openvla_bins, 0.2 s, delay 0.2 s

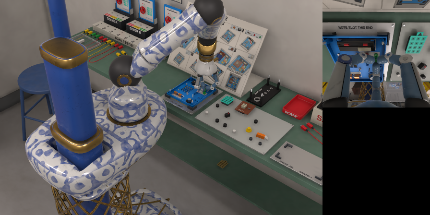R 183 -77 1770, 2 79 61, 30 58 -76, 6, tips 0 -12 132, 9 5 132, -9 5 132. Base. Camera 1061, -2 -79 -61

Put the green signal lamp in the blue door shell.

128 131 130 128 128 128 0 128 128 128 128 128 128 128 128 128 128 128 128
